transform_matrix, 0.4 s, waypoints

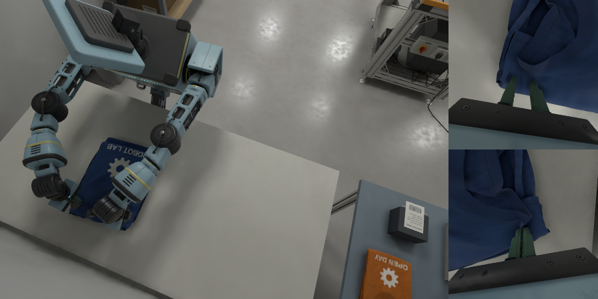R 682 -112 62, 2 4 -100, 99 -11 1, 2. L 678 97 59, -9 -7 -99, -99 -9 9, 27. Base. Camera 779 500 1159, -42 -8 -91, -28 96 4
right matrix: 0.110 0.994 0.016 0.682 0.993 -0.110 0.036 -0.112 0.038 0.012 -0.999 0.062; gripper: 0.002
left matrix: 0.094 -0.992 -0.085 0.678 -0.994 -0.088 -0.066 0.097 0.058 0.091 -0.994 0.059; gripper: 0.027
base: 0.000 0.000 0.000

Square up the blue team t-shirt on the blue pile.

right matrix: 0.110 0.994 0.014 0.681 0.993 -0.110 0.036 -0.112 0.037 0.010 -0.999 0.060; gripper: 0.000
left matrix: 0.091 -0.991 -0.097 0.674 -0.994 -0.085 -0.063 0.096 0.054 0.102 -0.993 0.058; gripper: 0.014
